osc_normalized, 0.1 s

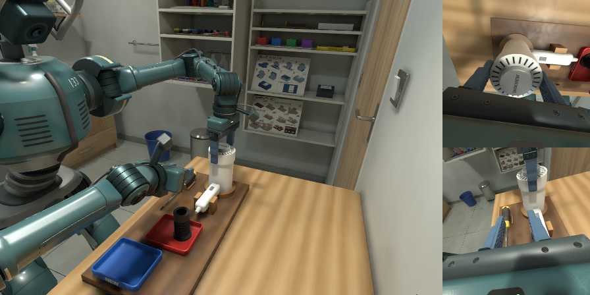R 387 105 165, -2 94 -35, 100 1 -1, 41. L 440 258 154, -2 0 -100, -15 -99 0, 80. Base. Camera 691 -402 508, -32 84 -43, 93 37 3

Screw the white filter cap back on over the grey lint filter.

[0.000, 0.000, 0.000, 0.000, 0.000, 0.000, 0.25, 0.000, 0.000, 0.000, -0.002, -0.003, -0.248, -0.63, 0.000, 0.000, 0.000]
